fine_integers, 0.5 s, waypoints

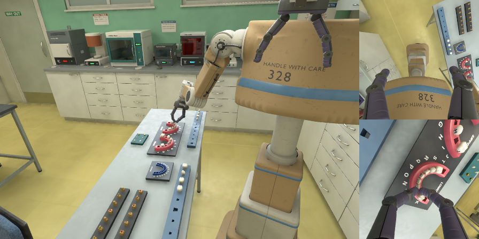R -160 -629 62, 26 -23 -94, 73 -59 34, 0, tips 0 -9 145, 0 8 145. L 280 -43 576, 0 0 -100, 0 -100 0, 126, tips 0 75 146, 0 -74 147. Base. Camera 839 -35 679, -77 -44 -46, -48 88 -3
-16010,-62949,6220,25434,12025,2012,0,0,-876,14473,0,774,14530,28023,-4267,57583,-31396,-3,31,12610,0,7457,14601,0,-7404,14655,0,0,0

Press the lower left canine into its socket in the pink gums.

-15883,-62919,10068,25434,12024,2068,1316,0,-1456,14591,0,1388,14659,28025,-4297,57557,-31384,-3,37,12610,0,7457,14601,0,-7404,14655,0,2,-1
